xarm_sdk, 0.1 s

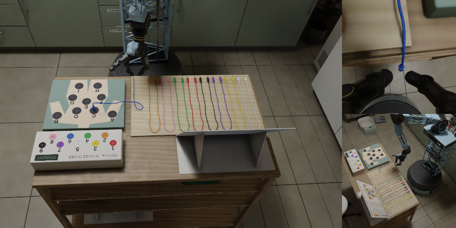R 516 -140 774, 39 -17 -90, -28 -96 6, 19, tips 0 -22 176, 30 124 157, 0 20 178, -30 124 158. Base. Camera 1691 -246 1970, -58 16 -80, 19 98 6
arm.set_servo_cartesian([515.6, -140.3, 773.6, 176.3, -25.0, -14.9])
arm.set_gripper_position(106)
arm.move_thumb(0.0, -22.1, 175.8)
arm.move_index(30.3, 124.5, 157.1)
arm.move_middle(0.0, 20.2, 178.2)
arm.move_ring(-30.3, 124.1, 157.5)
base.move(0.0, 0.0, 0.0)

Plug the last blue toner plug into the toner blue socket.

arm.set_servo_cartesian([517.4, -140.6, 775.4, 176.3, -25.0, -14.9])
arm.set_gripper_position(109)
arm.move_thumb(0.0, -22.3, 175.7)
arm.move_index(30.3, 124.0, 157.5)
arm.move_ring(-30.3, 123.9, 157.7)
